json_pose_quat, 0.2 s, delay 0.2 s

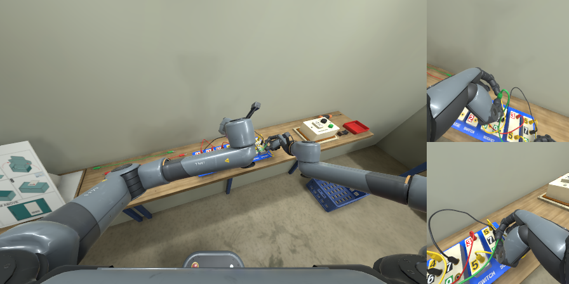R 603 -262 71, 25 67 -70, 87 -48 -14, 0, tips 16 37 107, 24 48 105, 6 45 64, -13 42 57. L 574 -104 213, 47 -54 -70, -63 -76 16, 0, tips 17 -36 108, 25 -57 109, 6 -45 63, -14 -43 56. Base. Head 0 48. Camera 126 1 623, 67 0 -74, 0 -100 0
{"right": {"position": [0.603, -0.262, 0.071], "rotation": [0.253, -0.807, -0.444, -0.297], "gripper": 0.000, "thumb": [0.016, 0.037, 0.107], "index": [0.024, 0.048, 0.105], "middle": [0.006, 0.045, 0.064], "ring": [-0.013, 0.042, 0.057]}, "left": {"position": [0.574, -0.104, 0.213], "rotation": [0.201, 0.877, -0.285, 0.332], "gripper": 0.000, "thumb": [0.017, -0.036, 0.108], "index": [0.025, -0.057, 0.109], "middle": [0.006, -0.045, 0.063], "ring": [-0.014, -0.043, 0.056]}, "base": [0.000, 0.000, 0.000], "head": [-0.001, 0.836]}

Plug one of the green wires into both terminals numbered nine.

{"right": {"position": [0.602, -0.262, 0.052], "rotation": [0.255, -0.807, -0.444, -0.294], "thumb": [0.019, 0.047, 0.103], "index": [0.024, 0.042, 0.103]}, "left": {"position": [0.576, -0.105, 0.212], "rotation": [0.201, 0.877, -0.285, 0.330], "thumb": [0.021, -0.050, 0.100], "index": [0.024, -0.045, 0.101]}, "base": [0.000, 0.000, -0.001]}
